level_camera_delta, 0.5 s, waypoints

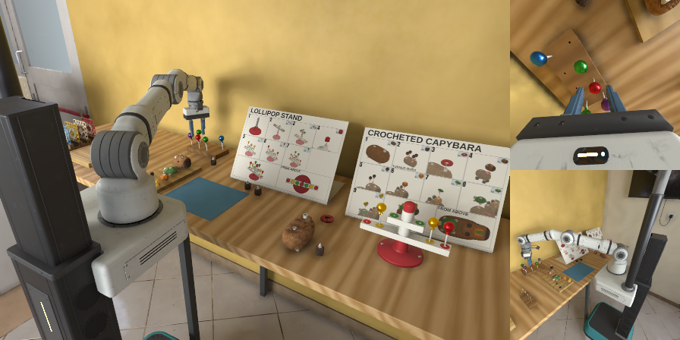R -272 529 1541, -1 100 -1, -89 -1 -45, 42. Base. Camera 631, 0 43 91, 100 1 0

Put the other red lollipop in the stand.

R500520500500499499500 B500500500
